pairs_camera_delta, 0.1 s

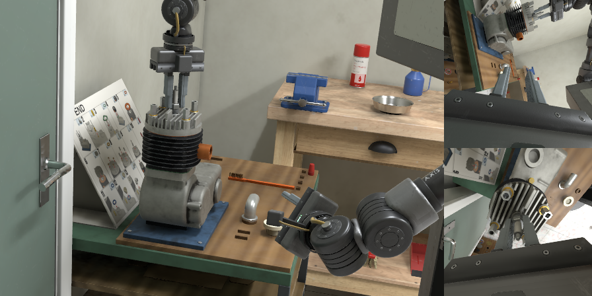R -105 -103 1651, -8 95 31, 89 -7 44, 19. L 112 108 1363, -35 -23 91, 53 -84 0, 30. Base. Camera 1542, 8 -95 -31

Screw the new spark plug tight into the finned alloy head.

R: position x=+0 y=+0 z=+0 rotation rx=-0.5 ry=+6.2 rz=+2.0 grip=-19 | L: position x=+0 y=+0 z=+0 | base forward=+0 left=+0 turn_left=+0.0
